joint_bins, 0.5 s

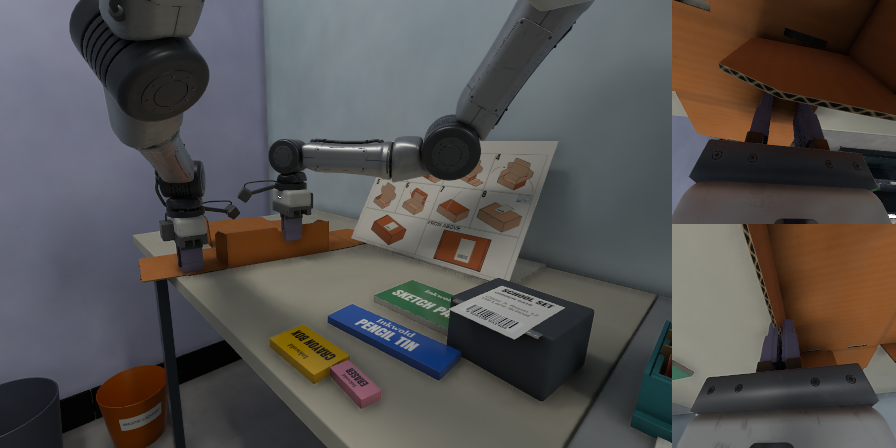R joints 27 3 -33 69 17 -91 -48, 527 -79 57, -1 1 -100, 98 -22 -1, 3. L joints 51 6 -74 34 56 -62 -68, 607 121 16, 4 -1 -100, -99 15 -5, 29. Torso joints 497. Base. Camera -85 368 260, 70 -67 -23, -69 -72 1

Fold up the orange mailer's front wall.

119 133 129 144 128 122 117 0 120 153 116 181 121 119 173 82 128 128 128 128
